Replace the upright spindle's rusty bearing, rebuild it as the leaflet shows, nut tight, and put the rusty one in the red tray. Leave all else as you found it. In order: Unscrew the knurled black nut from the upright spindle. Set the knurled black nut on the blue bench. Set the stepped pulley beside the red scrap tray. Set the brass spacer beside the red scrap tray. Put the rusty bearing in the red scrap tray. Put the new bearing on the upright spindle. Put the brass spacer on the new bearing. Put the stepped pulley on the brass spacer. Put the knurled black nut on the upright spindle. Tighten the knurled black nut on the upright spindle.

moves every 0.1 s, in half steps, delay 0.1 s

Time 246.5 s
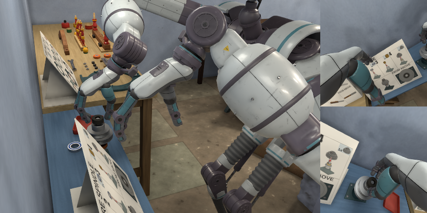C529 R456628460501600499400501491044t521525653i534590654m509589654e466539573 L501594395501600499592500539119t522514652i530370654m506370654e606601351

R502498499504616502500t500501500m500501500e512486377
R502500499504618502500e523474381
R502500499504618502500e533462389
R502496496503618500500e524484409
R502498496503616500500
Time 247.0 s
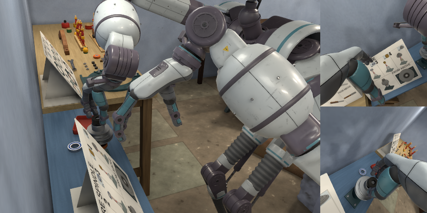C529 R456628460500600499442501581045t521525653i534590655m509591654e470533543 L501594396501600499592499539119t522514652i530370654m506370654e605601351

R499500498503616500500i500498499e497536460
R497502500502616499500t500503500i500495499m500496500
R500500500500616497500t500505500i500494500m500495500e489532499
R500500500500612497500
R502498499500606497500t500504500i500502500m500495500
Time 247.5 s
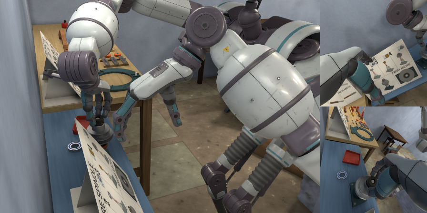C529 R456628459499600499540501592039t521528653i534587654m509588654e470539535 L501594395501600500592500539119t522514652i530370654m506370654e606601351

R502500499500576497500t500503500
R502498499500536497500i499496500m500499500
R502500499500488497500t502516496i498488498m500493497e504496489
R502500499500442497500t504530491i498481496m499487495
R502500499500408500500t504531490i498483495m499486494
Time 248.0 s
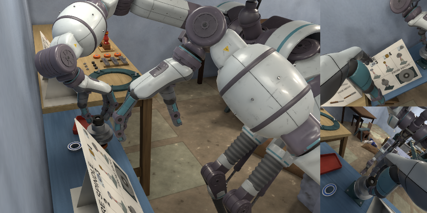C529 R456628460500600500578500562032t521532653i534585655m509584654e468542539 L501594396501600500592500539119t522514652i530370654m506370654e606601351

R500500500500394500500t502525493i499484496m500489496e514476474
R498500501501388502500t501521494i498485496m500490497
R498500501501386502500e512462505
R497500500501386502500t502519495i498487497m500491497
R496500501498386501500t502516496i499489497m500493497e506460540
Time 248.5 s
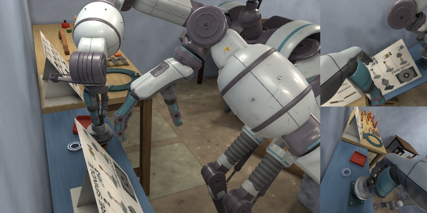C529 R457628460501600500496500600030t521533653i534584655m508583654e471536535 L501594396501600500592500539119t522514652i530370654m506370654e606601351

R496502501498386501500t503513497i499490498m500494498
R496502501498386501500t503512497i499491498m500494498
R494502500500386500500t504512497e497474588
R494502500499386498500i499492498
R496502498499386498500t504514497e494496617
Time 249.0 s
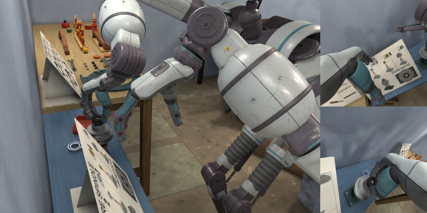C529 R457628460500600501412500547031t520532653i533583655m508582654e471528551 L501594396500600500592500539119t522514652i530370654m506370654e606601351

R496504498496388498500t504518496i499491498
R497504497496390498500t504520496m500494498e496522623
R497504497497396497500t504520495
R497504497497404497500t502512498i500494499m500497499e504522595
R497504497496416495500t500502500i500499500m500499500e507514571
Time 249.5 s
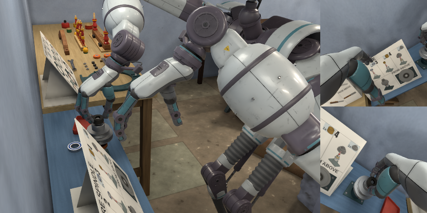C529 R457628460499600502413500451030t521532653i533583655m508582654e470530580 L501594396500600500592500539119t522514652i530370654m506370654e606601351

R500504497496426495500t499499500i499500500m500501500e510500547
R500504497497462497500i500501500e498520528
R499504498497520497500t500499500m500501500e485542510
R497502500497566497500i500501500m500502500
R499500498497588500500t501496500i500504500m500505500
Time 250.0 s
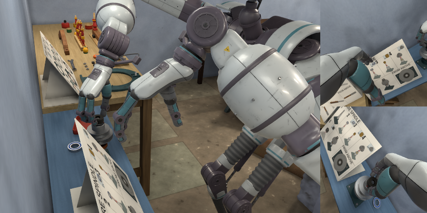C529 R457628460500600501441500419034t520529653i533584655m508583654e470534590 L501594395501600500592500539119t522514652i530370654m506370654e606601351

R502498496500596503500t501495500i500506500m500506500
R502500496500602503500t501496500
R500500497501606502500t501500500m501503501e499478384
R502500499501606502500
R502498499504606502500
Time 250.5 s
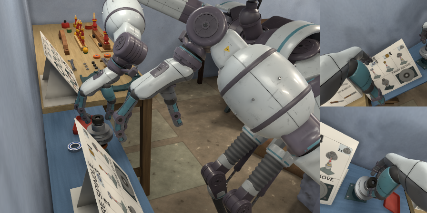C529 R457628460501600498400501491045t521524653i533590655m508589654e468533571 L501594395501600500592500539119t522514652i530370654m506370654e606601351

R502500499504608502500e512490383
R500498497504608502500
R502498496504608502500e510510406
R502500499503606500500t500502500i500498500m500498500
R500500500503606500500t500506500i500494500m500494500
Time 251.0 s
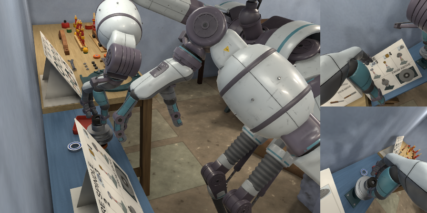C529 R456628460500600499435501576044t521526653i533590655m509590655e470533545 L501594395501600499592499539119t522514652i530370654m506370654e606601351

R500500500503606500500t500509500i500491500e500530455
R500500497502600499500t500505500i500494500m500494500
R500498497502588499500t500499500i500499500m500498500
R502498499502556499500t502511497i499492498m499492497
R502498499502518499500t503526492i498485495m499486494
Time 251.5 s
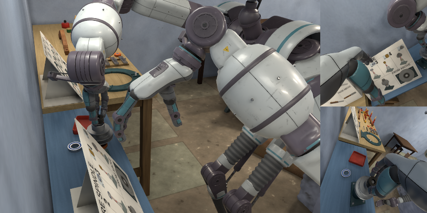C529 R456628460499600499519501598034t521531653i534585655m509585655e469540536 L501594396501600500592500539119t522514652i530370654m506370654e606601351

R503498497502470499500t504537487i497480494m499481492
R502498499502432499500t504533489i497482495m499484494e507478502
R503496500500408500500t503533488i497481494m499483493
R501496502500398500500t503535488i497479494m500482493e507462529
R501496502500396500500m500482493
